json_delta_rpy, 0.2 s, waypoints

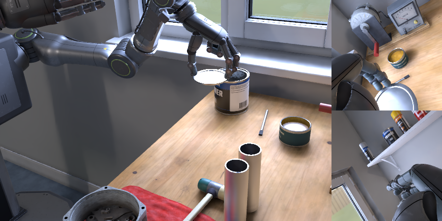R 709 -29 1352, 7 98 -18, 93 0 37, 114, tips 18 -13 147, 25 124 148, 5 125 149, -15 125 145, -33 123 122. L 851 273 1071, 0 0 -100, -96 -28 0, 79, tips 17 -8 148, 28 -104 150, 7 -107 149, -12 -51 67, -26 -50 60. Camera 1302 -610 1503, -50 72 -48, 84 54 -7

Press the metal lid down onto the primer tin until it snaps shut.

{"right": {"position": {"x": -0.1, "y": 0.3, "z": 0.1}, "rotation": {"roll": 0.0, "pitch": -0.1, "yaw": 0.0}}, "left": {"position": {"x": 7.4, "y": 59.7, "z": 7.1}, "rotation": {"roll": 0.0, "pitch": 0.1, "yaw": 2.0}, "grip": 0.56, "thumb": {"thumb_x": 1.5, "thumb_y": -23.9, "thumb_z": -2.0}, "index": {"index_x": -0.8, "index_y": 7.2, "index_z": 0.1}, "middle": {"middle_x": -0.1, "middle_y": 14.5, "middle_z": -2.2}, "ring": {"ring_x": -0.3, "ring_y": -0.3, "ring_z": 0.0}, "little": {"little_x": 0.7, "little_y": 0.4, "little_z": 0.1}}}
